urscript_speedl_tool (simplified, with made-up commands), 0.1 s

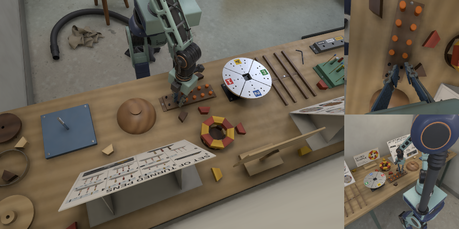R 91 801 478, 0 100 0, 77 0 -64, 22. Base. Camera 1662, 7 89 45, 100 -8 0

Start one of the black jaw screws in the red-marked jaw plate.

speedl(in_tool([0.000, 0.000, 0.000, 0.00, 0.00, 0.09]), a=5)
rq_move(255)
set_base([0.000, 0.000, 0.00])
